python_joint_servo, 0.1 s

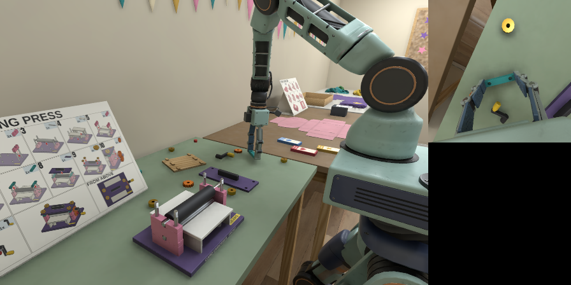R joints 4 51 -37 105 47 41 66, 442 -257 836, 1 1 -100, -71 70 0, 75. Torso joints 385. Base. Camera 43 638 1203, 53 -79 -33, -83 -56 3
arm.servo_j([0.067, 0.887, -0.651, 1.833, 0.820, 0.710, 1.155])
arm.gripper.move(0.075)
torso.move(0.385)
base.move(0.000, 0.000, 0.000)

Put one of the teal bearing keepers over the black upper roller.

arm.servo_j([-0.020, 0.796, -0.681, 1.921, 0.780, 0.707, 1.150])
arm.gripper.move(0.065)
torso.move(0.384)
